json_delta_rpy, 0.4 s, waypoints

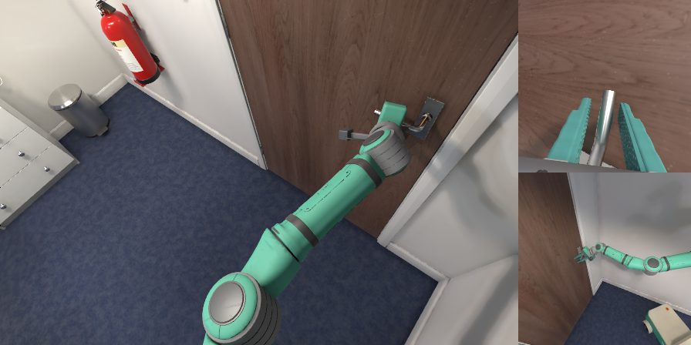R 566 865 1008, 36 75 -55, 30 46 83, 36. Camera 281 377 1655, -10 50 -86, 98 -9 -17

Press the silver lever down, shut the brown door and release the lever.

{"arm": {"position": {"x": -3.1, "y": -2.8, "z": 3.5}, "rotation": {"roll": -0.7, "pitch": -0.5, "yaw": 0.8}}}
